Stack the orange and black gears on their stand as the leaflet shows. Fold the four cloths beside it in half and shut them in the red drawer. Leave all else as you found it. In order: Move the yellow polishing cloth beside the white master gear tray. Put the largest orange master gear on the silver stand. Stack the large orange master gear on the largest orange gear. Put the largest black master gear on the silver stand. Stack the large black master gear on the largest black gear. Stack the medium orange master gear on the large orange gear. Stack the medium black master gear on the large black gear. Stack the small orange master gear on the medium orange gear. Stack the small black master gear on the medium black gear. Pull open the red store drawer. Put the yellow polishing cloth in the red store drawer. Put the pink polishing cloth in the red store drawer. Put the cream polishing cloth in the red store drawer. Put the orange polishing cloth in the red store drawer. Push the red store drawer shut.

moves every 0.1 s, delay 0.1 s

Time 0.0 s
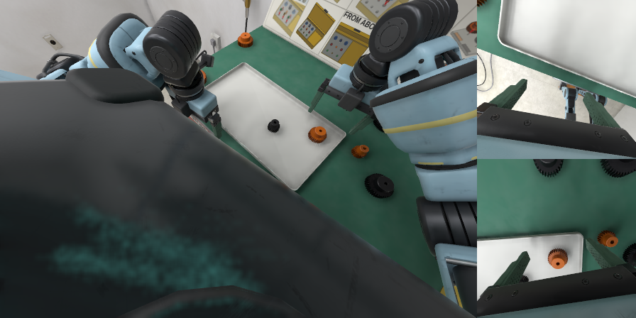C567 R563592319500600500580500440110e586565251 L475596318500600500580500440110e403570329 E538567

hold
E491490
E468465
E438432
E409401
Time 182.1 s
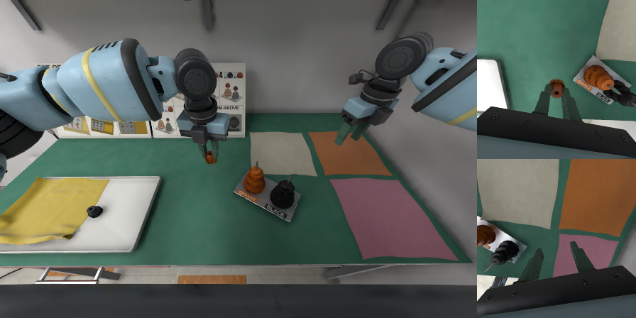C549 R579580339500600500594500535052e623540277 L483582327500600500599500483021e411531297 E500549

L545492497
L545497497
L541501498e537498503
L535502498e532498501
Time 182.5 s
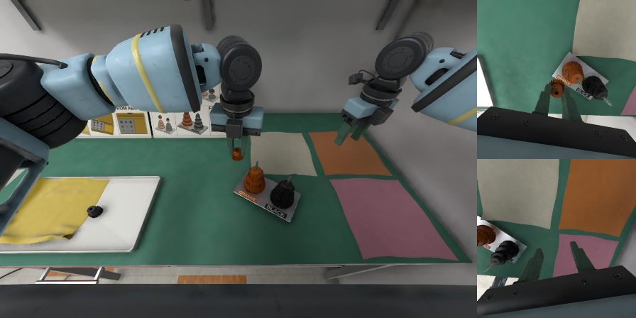C549 R579580339500600500594500535052e623540277 L502578326500600500599500483021e429530300 E500549

L525503499
L516503500
L507503500
hold
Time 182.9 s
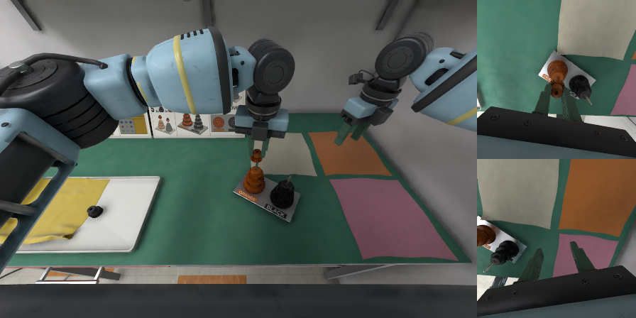C549 R579581339500600500594500535052e623540277 L514579326500600500599500483021e440530301 E500549

hold
hold
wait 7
L500501500
L500502500
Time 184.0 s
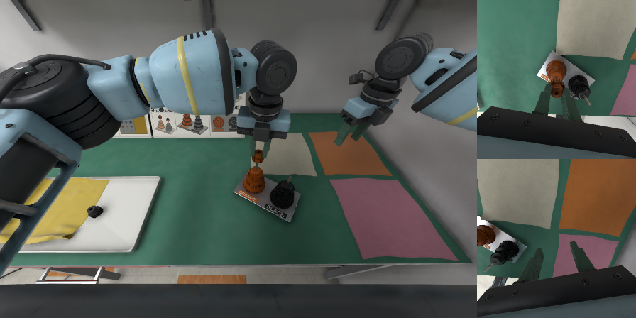C549 R579580339500600500594500535052e623540277 L514580325500600500599500483021e440530301 E500549

L500504500
L500505501
L500505500
L500505500
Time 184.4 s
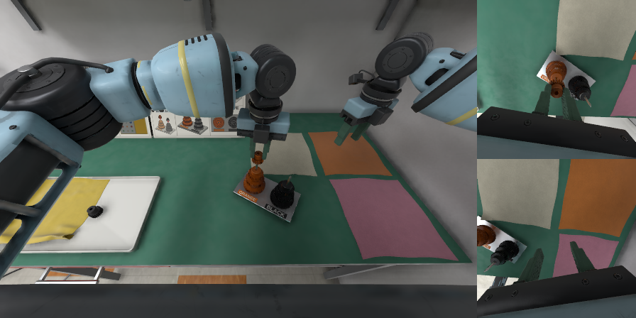C549 R579580339500600500594500535052e623540277 L514581326500600500599500483021e440531301 E500549

L500506500
L500506500
L500506500
L500506500
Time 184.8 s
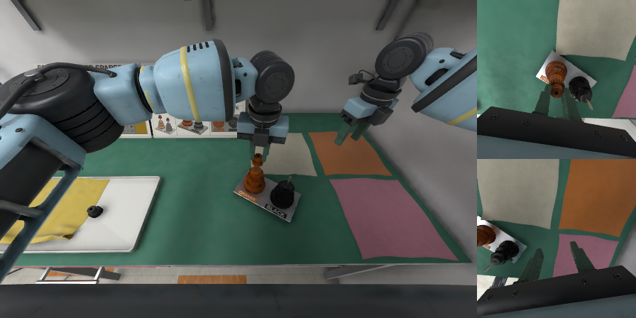C549 R579580339500600500594500535052e623540277 L514584326500600500599500483021e440532301 E500549

L500506500
L500505500
L500505500
L500505500
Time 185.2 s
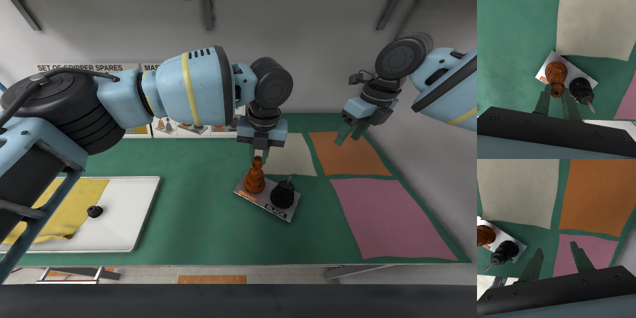C549 R579580339500600500594500535052e623540277 L514586326500600500599500483021e440533301 E500549

L500506500
L500506500
L500506500
L500506500
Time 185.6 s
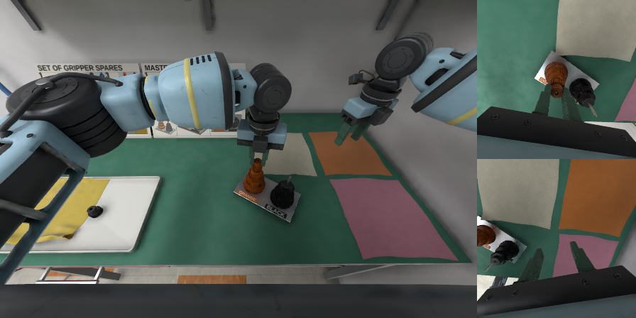C549 R579580339500600500594500535052e623540277 L514589326500600500599500483021e440535301 E500549

L500506500
L500505500
L500504500
L500503500
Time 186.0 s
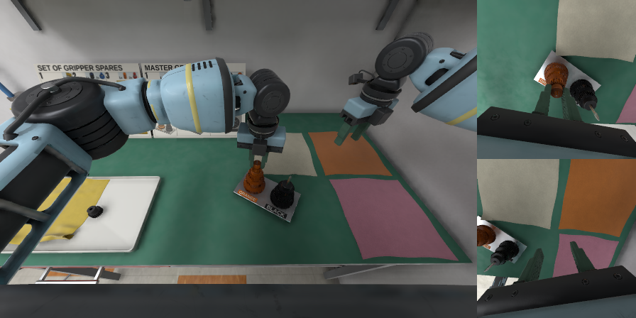C549 R579580339500600500594500535052e623540277 L514591326500600500599500483021e440536301 E500549

hold
hold
hold
L500500500500500500516
hold
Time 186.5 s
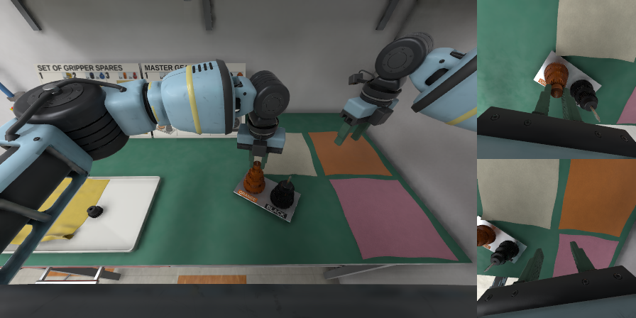C549 R579580339500600500594500535052e623540277 L514592326500600500599500483021e440537301 E500549

hold
hold
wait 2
L500495500
L499490500e498491499
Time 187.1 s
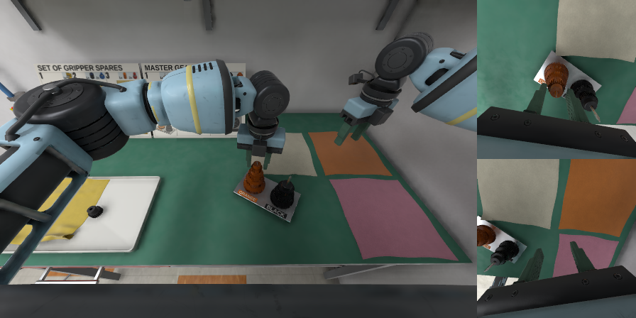C549 R579580339500600500594500535052e623540277 L514591326500600500599500483037e440537301 E500549

L494485499
L487483498
L478485496
L469489494500500500503
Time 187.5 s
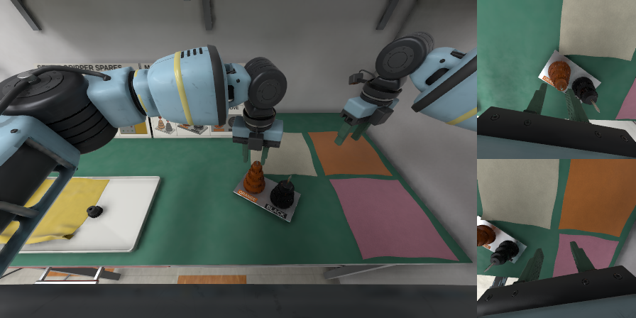C549 R579580339500600500594500535052e623540277 L510585325500600500599500483037e437533301 E500549

L462496492
L458502491
L456506491499500500500e455501491
L456507491
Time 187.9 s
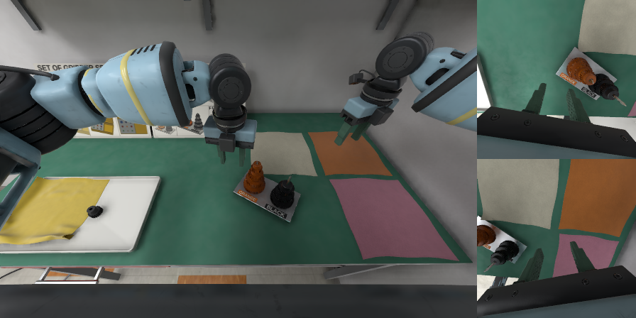C549 R579580339500600500594500535052e623540277 L494584322500600501599500483040e421532299 E500549

L456507491
L456508490
L456508491
L456508491e459505479
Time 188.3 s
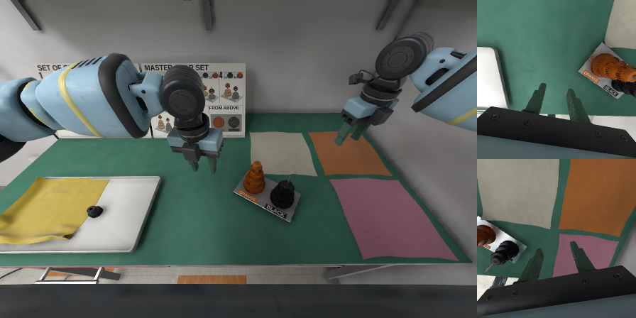C549 R579580339500600500594500535052e623540277 L475587318501600500599500483040e403534294 E500549

L456508491e462502477
L456508491
L456507491
L456508491
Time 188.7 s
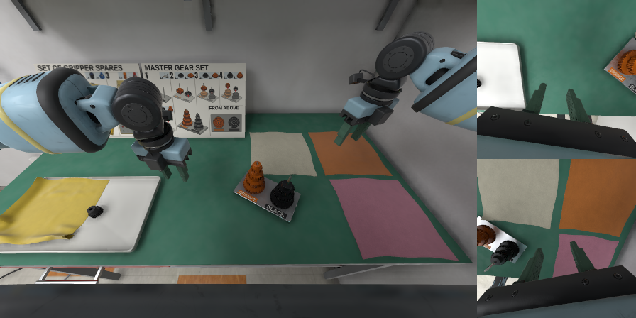C549 R579580339500600500594500535052e623540277 L456591314500600500599500483040e386536284 E500549

L457508492
L457508491
L456508491
L456508491e473503463
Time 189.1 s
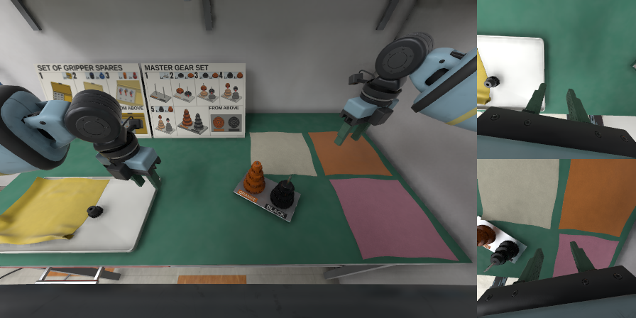C549 R579580339500600500594500535052e623540277 L437594310500600500599500483040e372539270 E500549

L456508492e476503463
L457508492e480504464
L457508491500500500500e483504464
L456508491e485503463
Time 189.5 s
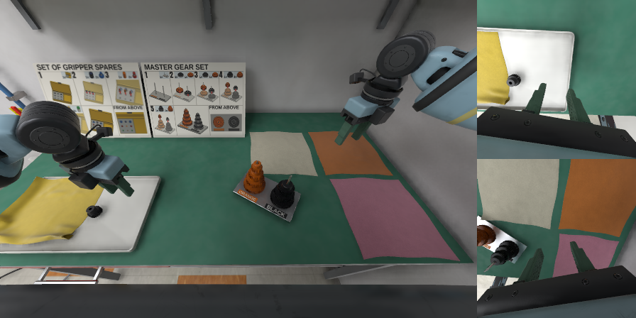C549 R579580339500600500594500535052e623540277 L418597306500600500599500483040e362541254 E500549

L456508491
L457507492
L461507493
L467506494
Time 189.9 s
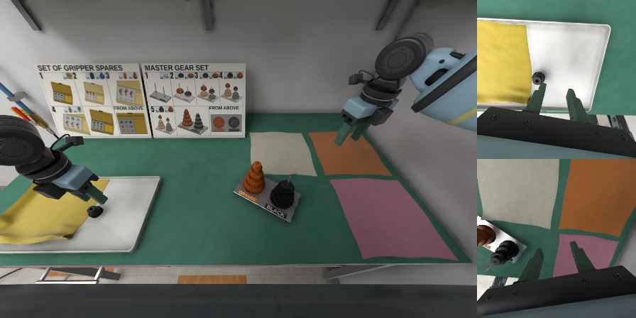C549 R579581339500600500594500535052e623540277 L399601302501600500599499483040e357543239 E500549

L476504496
L485503497
L493501499
hold
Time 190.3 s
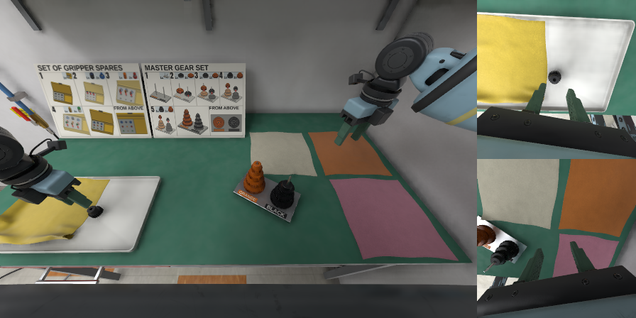C549 R579580339500600500594500535052e623540277 L390603301501600500599499483040e355543231 E500549

L500500500
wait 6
L500502500
L500505500
L499510500
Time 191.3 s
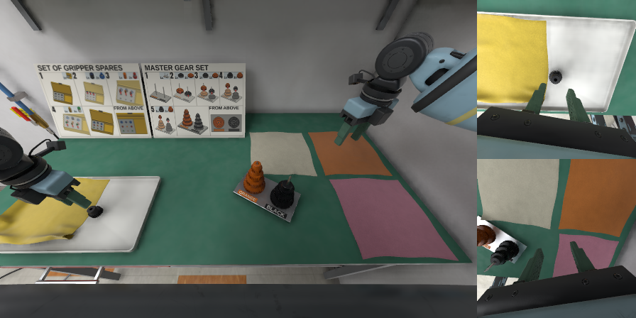C549 R579580339500600500594500535052e623540277 L390603301500600500599500483040e355543231 E500549

L499513501
L499516501
L499518501
L500518501
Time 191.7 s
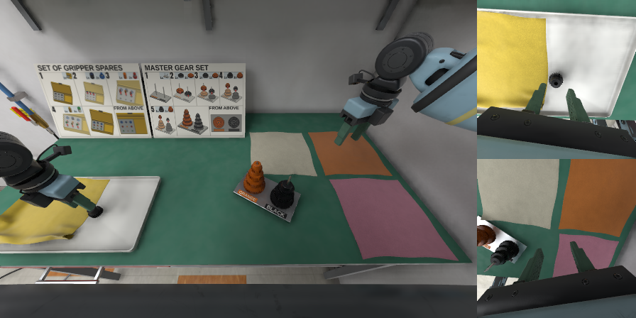C549 R579580339500600500594500535052e623540277 L389608301500600500599500483040e355544232 E500549

L500515501
L500511500
L500507500
hold
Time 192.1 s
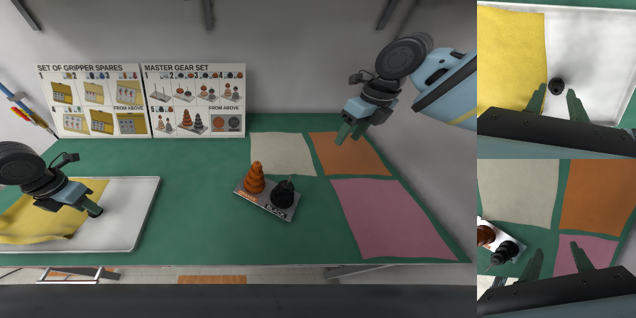C549 R579580339500600500594500535052e623540277 L389615301500600500599500483040e355545233 E500549

hold
hold
L500500500500500500460
hold
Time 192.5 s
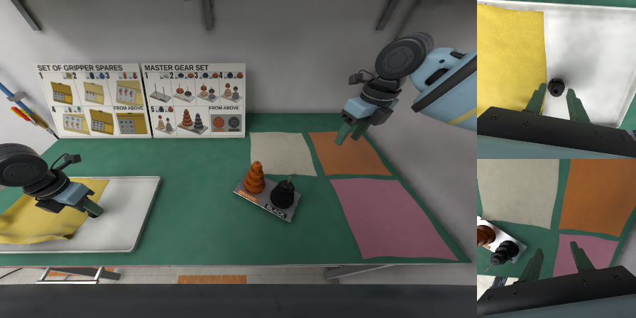C549 R579580339500600500594500535052e623540277 L389616301500600500599500483040e355545233 E500549

hold
hold
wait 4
L499495500
L500488500
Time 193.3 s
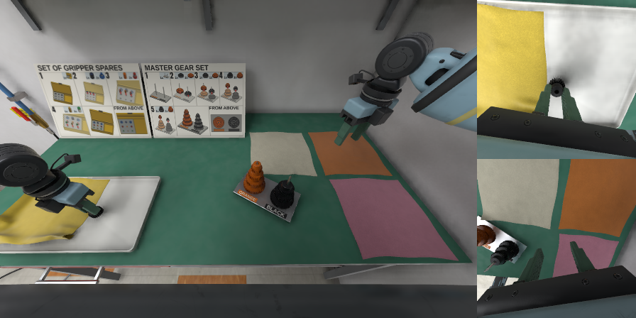C549 R579580339500600500594500535052e623540277 L389616301500600500599500483021e355545233 E500549

L502479501
L505473501500500501500
L513470501
L522472501
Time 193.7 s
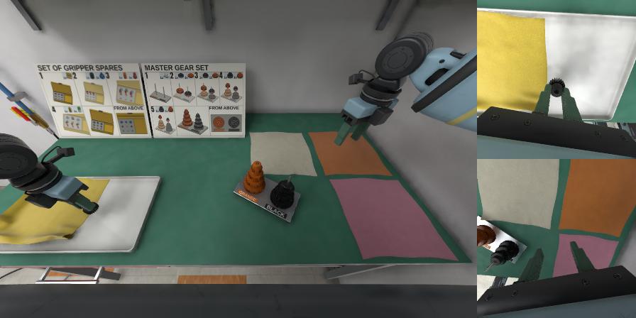C549 R579580339500600500594500535052e623540277 L390608302500600500599500483021e355544232 E500549

L531478503499500500500
L539484504e506494527
L544488504e508492530
L546489503e511493533
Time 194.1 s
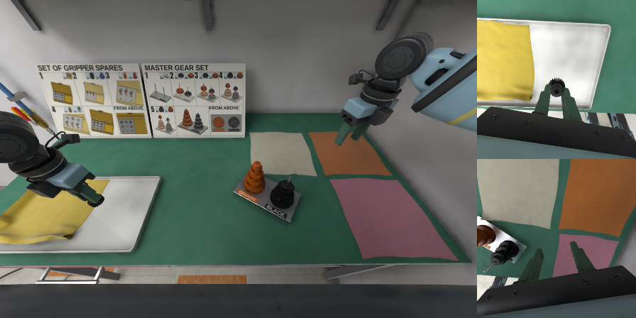C549 R579580339500600500594500535052e623540277 L403598303499600500599500483021e357543240 E500549

L547490503e514495536
L547490504e517493537
L546490504
L546490503
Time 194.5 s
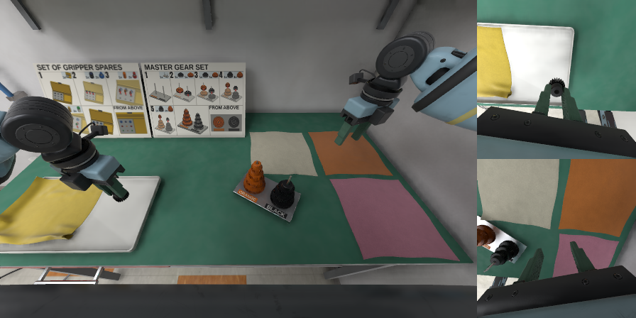C549 R579580339500600500594500535052e623540277 L423593304499600500599501483021e363539255 E500549

L546491503
L546489504
L546490504e531491535
L546490503e534488533
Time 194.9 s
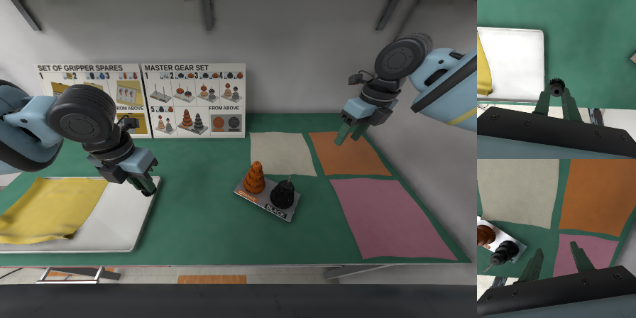C549 R579581339500600500594500535052e623540277 L443589306499600500599501483021e373537271 E500549

L546489504e536489531
L546489504e538492529
L546490504e538492526
L546490504e542491524
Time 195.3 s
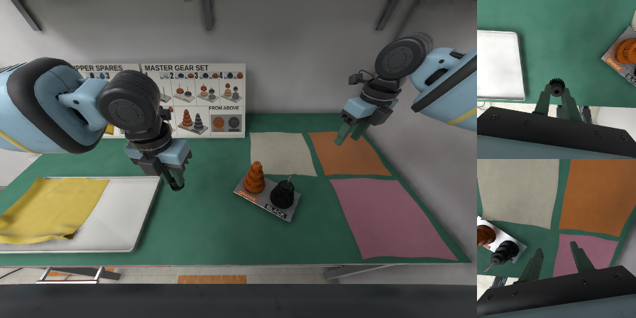C549 R579581339500600500594500535052e623540277 L463584307499600500599501483021e389533285 E500549

L547490504e542491521
L546491504e543491518
L546491504
L546495504
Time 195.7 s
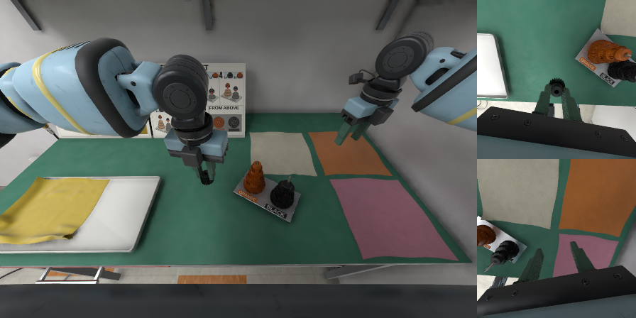C549 R579580339500600500594500535052e623540277 L483580309499600500599501483021e407528294 E500549

L547496505
L548498505
L548499504
L547500504e546497502
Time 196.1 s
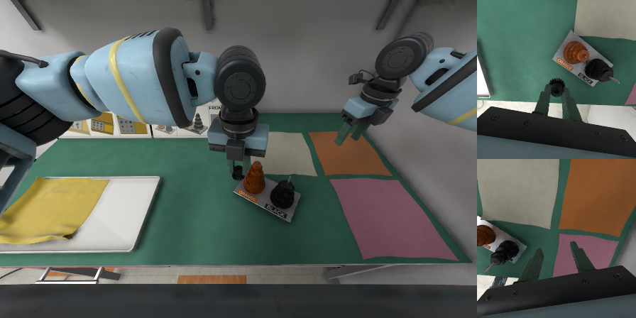C549 R579580339500600500594500535052e623540277 L503578311499600499599501483021e427527299 E500549

L547501504
L547502504
L542504504
L535503503
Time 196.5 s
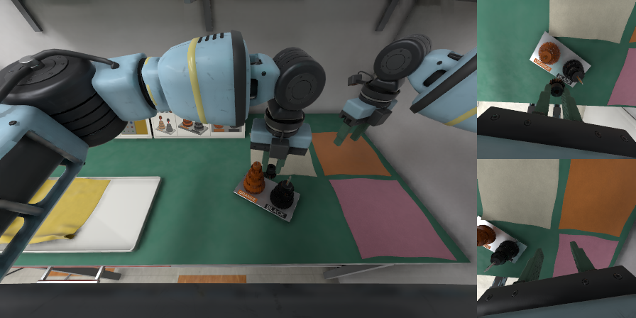C549 R579581340500600500594500535052e623540278 L523579313499600499599501483021e447528300 E500549

L525504502
L516503501
L507502501
L502500500
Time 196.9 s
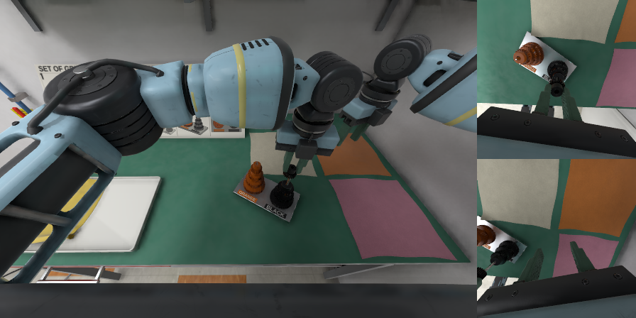C549 R579581340500600500594500535052e623540277 L535581313500600499599500483021e459530298 E500549

hold
hold
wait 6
L500501500
hold
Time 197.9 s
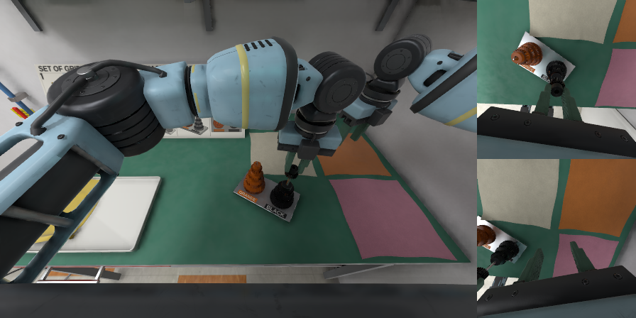C549 R579581340500600500594500535052e623540277 L536581313500600500599500483021e460530298 E500549

L500502499
L500503499
L499505499
L499505499
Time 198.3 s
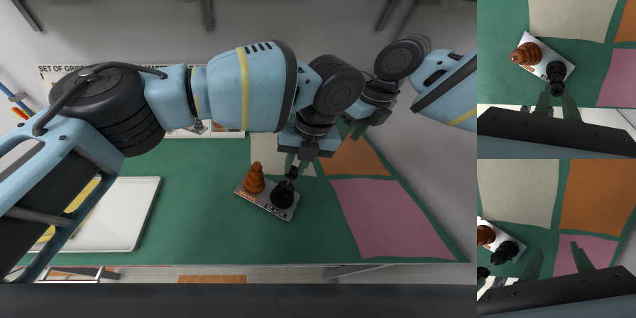C549 R579581340500600500594500535052e623540277 L536582313500600500599500483021e459530298 E500549

L500505499
L500505499
L500506500
L500506500
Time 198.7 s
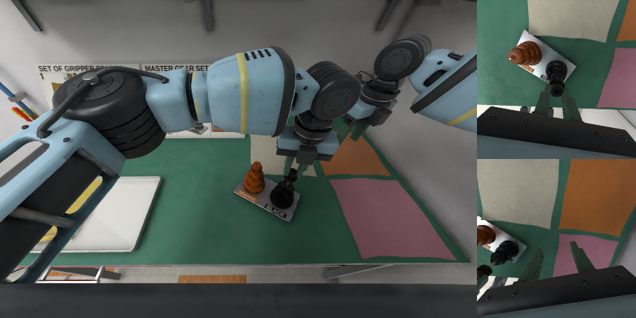C549 R579581340500600500594500535052e623540277 L535584313500600500599500483021e459532298 E500549

L500505500e500498500
L500505500
L500505500
L500505500
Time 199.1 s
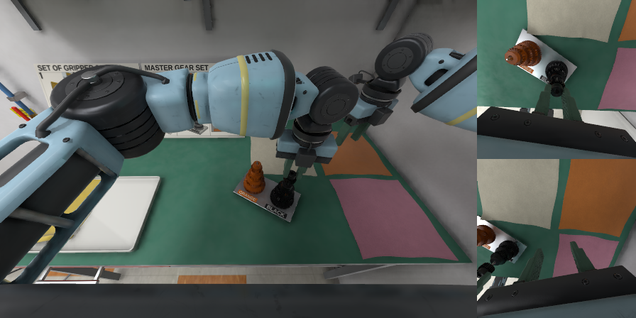C549 R579581339500600500594500535052e623540277 L535586312500600500599500483021e459531298 E500549

L500505500
L500505500
L500505500
L500506500
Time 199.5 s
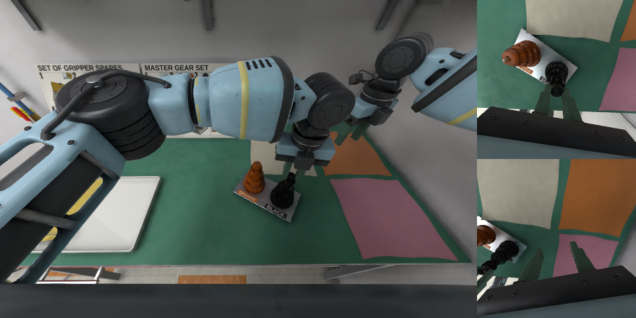C549 R579581339500600500594500535052e623540277 L535588312500600500599500483021e459532298 E500549

L500506500
L500505500
L500504500
L500504500
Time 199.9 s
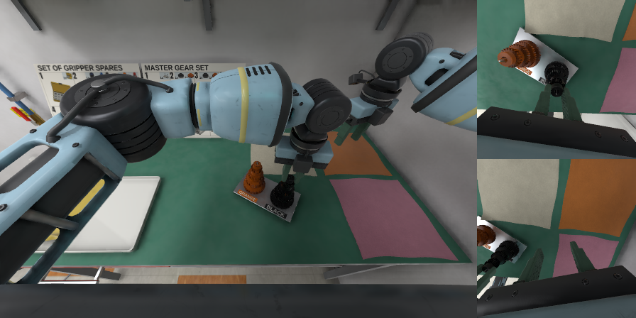C549 R579581339500600500594500535052e623540277 L535590312500600500599500483021e459534298 E500549

L500503500
L500502500
hold
hold
L500501500500500500518
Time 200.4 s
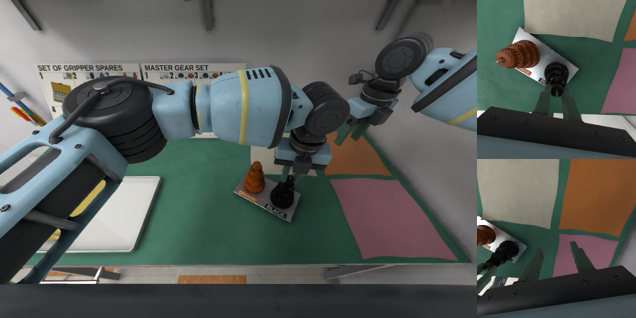C549 R579581339500600500594500535052e623540277 L535591313500600500599500483021e459535298 E500549

hold
hold
hold
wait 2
R500499500 L500495500
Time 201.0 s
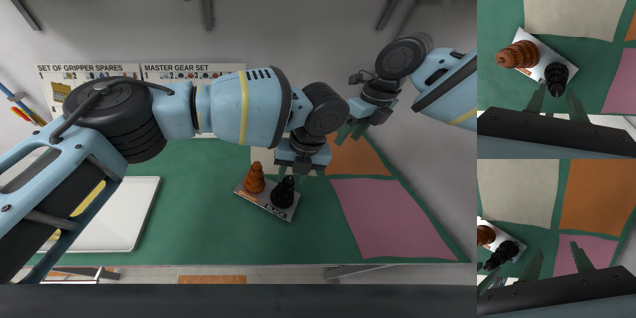C549 R579581339500600500594500535052e623540277 L535592313500600500599500483039e459535298 E500549

R500498500 L499488500
R499496499500499500500 L497481500
R499495499500498500500 L493477500500501501500
R497495497500495500500 L485477499500504501500
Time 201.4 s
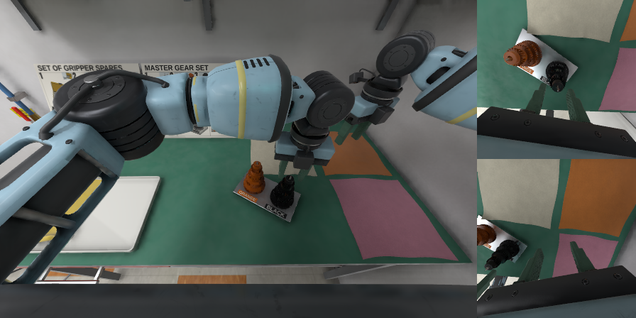C549 R579579339500600500593500536052e623540277 L535586312500600500599500483039e458532298 E500549

R496495495500493500500 L476481498500506501500
R494496494500490500500 L466489497501508502500e468490504
R492498493500488500497 L458495496501510503500e462493504
R492499492500487500500 L455498496501511503500e460496503
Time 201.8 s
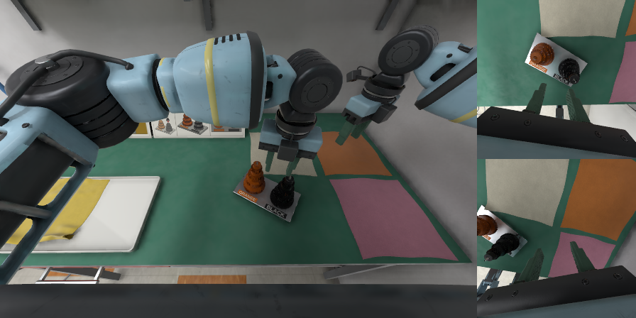C549 R577577337500600500588500547052e623539277 L523579311497600501596503473039e449528299 E500549

R492498491500486500500 L455500496500511503500e459498501
R492497491500486500500 L455500496500511503500e460498499
R492499492500487500500 L455501496501511503500e459497497
R492500493499487500500 L456504497502512503500
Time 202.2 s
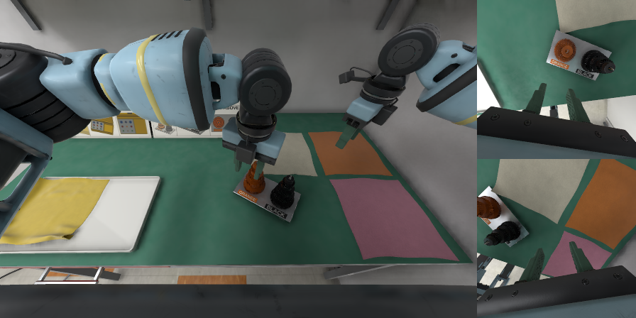C549 R574576333500600500577500564049e624539277 L504578309494600503590507458039e432526300 E500549

R492498493500487500497 L458505498503513504500
R492499493500487500500 L459508499504513505500
R493500494500487500500 L461511499504513505500
R493501495499487500500e499496500 L462513500504514505500
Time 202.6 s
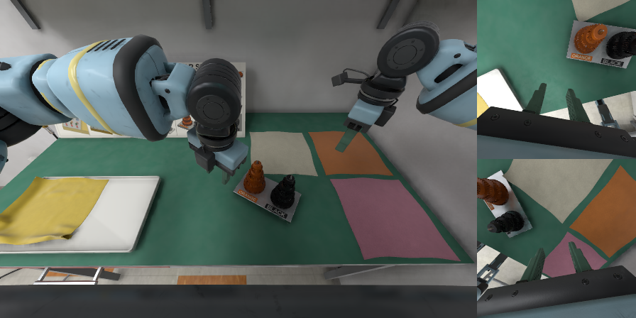C549 R570575330500600500563500577046e623539277 L485581309489599510580515442039e416526297 E500549

R493501495499487500497e498496501 L462513500505514504503
R493500495500488500500 L463512500506514504500
R493501494500488500500 L463514500505514505500
R493499494500487500500 L463512500505514505500
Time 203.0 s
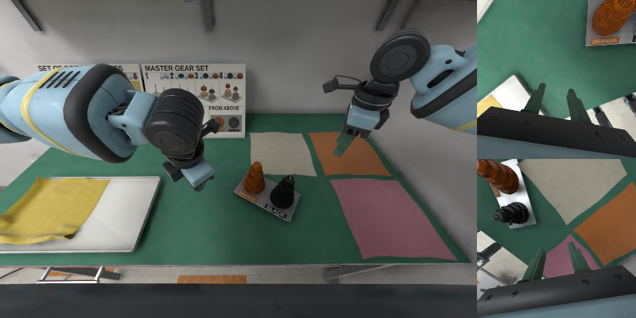C549 R567577328500600500548500588043e623539277 L469588309486597520565525428042e401529292 E500549

R493500495500487500497 L463513500506514505500
R492500495500488500500 L463513500506514505500
R492500495500488500500 L464512500506514504500e468505475
R494500495500489500500 L468511500505513504500
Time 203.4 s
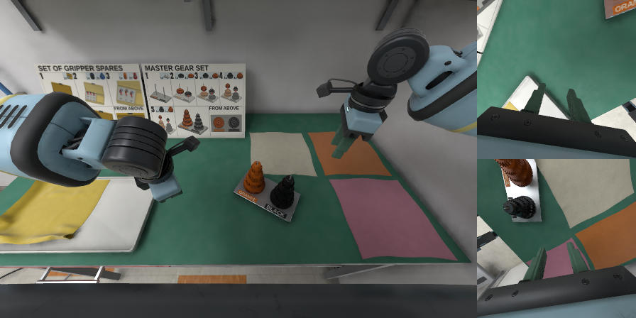C549 R564577326500600500530500595040e622540278 L453593309484594532547535419042e387532284 E500549

R495499496500491500500 L473509500504511504500
R497499497500493500500 L480506500503508503500
R498500498500495500500 L487504500502505501500
L494502501
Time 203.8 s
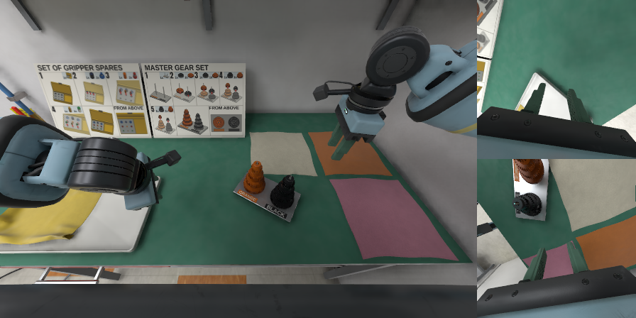C549 R562576324500600500518500598040e622540279 L442596309485591539533542415042e376534274 E500549

hold
hold
hold
B499501500
B496504500
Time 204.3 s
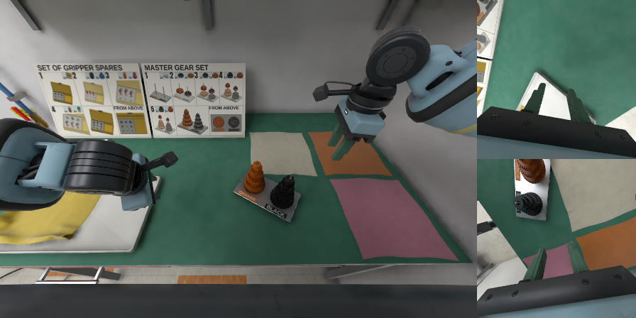C549 R562576324500600500517500599040e622540278 L441597310486591540532542415042e374535272 E500549

L500500499 B492508500
B487513500
B482518500
B478522500
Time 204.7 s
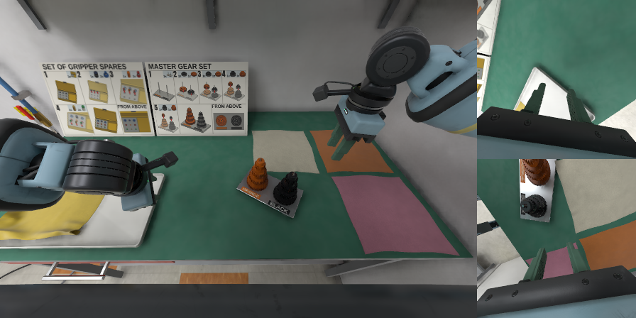C549 R562576324500600500517500599040e622540279 L441597309485591539532542415042e375535273 E500549

B474525500
B471528500
B469531500
B467534500
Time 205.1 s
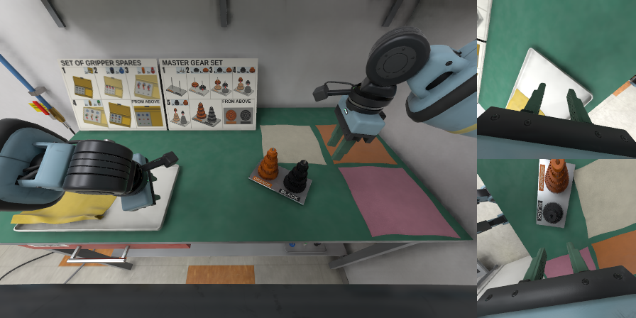C549 R562576324500600500517500599040e623540280 L441597309485591540532542415042e376535274 E500549

R499500500 B464536500
B463537500
B462538500
B462538499
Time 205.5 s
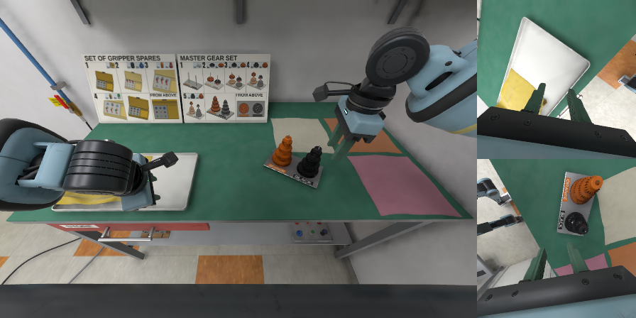C549 R562576324500600500517500599040e624540281 L441597309486591540532542415042e376535274 E500549

B462538499
B462537500
B464536500
B466534500
